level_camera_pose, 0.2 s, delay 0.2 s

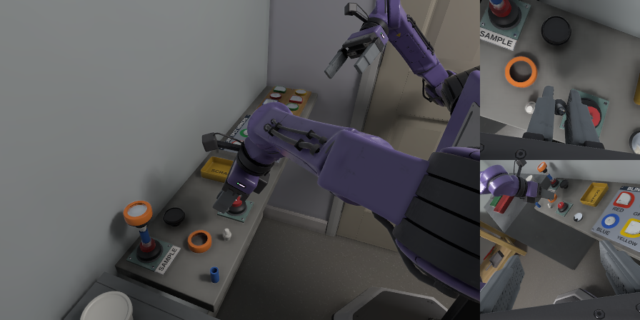R 262 283 768, -62 50 -61, -44 42 79, 94. L -42 450 466, -47 88 10, 23 1 97, 18. Base. Camera 518, -1 59 80, 100 1 0
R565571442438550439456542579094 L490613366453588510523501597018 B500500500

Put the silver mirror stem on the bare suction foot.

R566571442 L494613378454588510521500598008
